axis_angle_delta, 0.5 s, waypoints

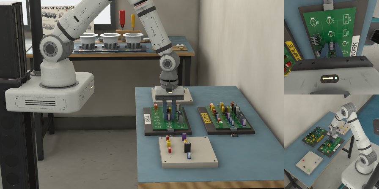R 534 -82 38, 0 0 -100, -99 -16 0, 21. Base. Camera 670 -1866 680, -13 95 -29, 99 13 -1

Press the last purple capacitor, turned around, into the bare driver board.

position: 0.1 -0.4 3.0; rotation: 0.38 0.51 0.77 0.1
base: 0.0 0.0 0.0
